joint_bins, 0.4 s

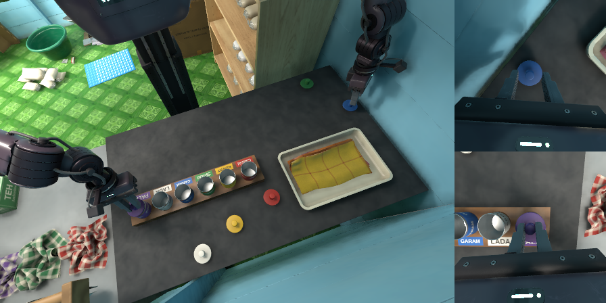R joints 42 63 -72 113 -56 -38 123, 424 -248 101, 30 0 -95, 0 -100 0, 17. L joints 43 86 -85 80 -34 -3 117, 370 605 58, 21 13 -97, 52 -86 0, 39. Torso joints 816. Base. Camera 654 14 693, -41 10 -91, 40 91 -8

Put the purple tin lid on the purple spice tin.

126 127 127 125 133 127 124 22 128 128 128 128 128 128 128 91 128 128 128 128
